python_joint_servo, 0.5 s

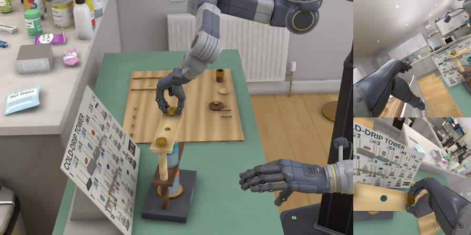R joints 58 100 -95 85 70 -103 117, 492 -430 273, 0 4 -100, -5 -100 -4, 26, tips 14 27 125, 24 68 126, 5 67 125, -10 43 56, -22 42 51. L joints 4 63 -36 38 107 -47 -67, 712 -67 289, 26 -68 -69, -43 56 -71, 96, tips 15 12 123, 21 -106 124, 4 -106 125, -13 -107 122, -28 -104 102. Torso joints 621. Base. Camera 1501 203 1013, -72 -44 -54, -50 86 -3
right.servo_j([1.018, 1.744, -1.654, 1.482, 1.214, -1.790, 2.033])
right.gripper.move(0.026)
right.move_thumb(0.014, 0.027, 0.125)
right.move_index(0.024, 0.068, 0.126)
right.move_middle(0.005, 0.067, 0.125)
right.move_ring(-0.010, 0.043, 0.056)
right.move_little(-0.022, 0.042, 0.051)
left.servo_j([0.078, 1.102, -0.631, 0.669, 1.865, -0.813, -1.173])
left.gripper.move(0.096)
left.move_thumb(0.015, 0.012, 0.123)
left.move_index(0.021, -0.106, 0.124)
left.move_middle(0.004, -0.106, 0.125)
left.move_ring(-0.013, -0.107, 0.122)
left.move_little(-0.028, -0.104, 0.102)
torso.move(0.621)
base.move(0.000, 0.000, 0.000)

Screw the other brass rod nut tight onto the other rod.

right.servo_j([1.344, 1.689, -1.563, 1.727, 1.140, -1.287, 1.166])
right.gripper.move(0.035)
right.move_thumb(0.015, 0.022, 0.124)
right.move_index(0.024, 0.072, 0.126)
right.move_middle(0.007, 0.072, 0.125)
right.move_ring(-0.010, 0.042, 0.060)
right.move_little(-0.022, 0.041, 0.055)
